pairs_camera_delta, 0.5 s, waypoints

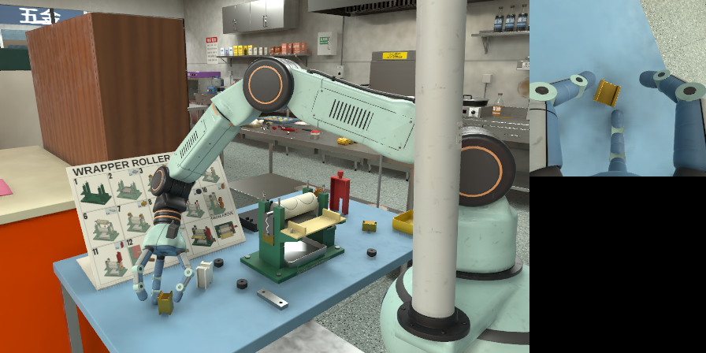R -221 248 824, -1 91 -41, -99 4 12, 61, tips 0 -38 147, 33 19 147, -34 19 147. Base. Camera 501, 0 -96 -27

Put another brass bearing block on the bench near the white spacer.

position x=+0 y=-5 z=-4 rotation rx=+35.3 ry=-1.9 rz=-2.1 grip=-1 thumb thumb_x=+0 thumb_y=+0 thumb_z=+0 index index_x=+0 index_y=+0 index_z=-1 middle middle_x=+2 middle_y=-1 middle_z=+0 | base forward=+0 left=+0 turn_left=+0.0
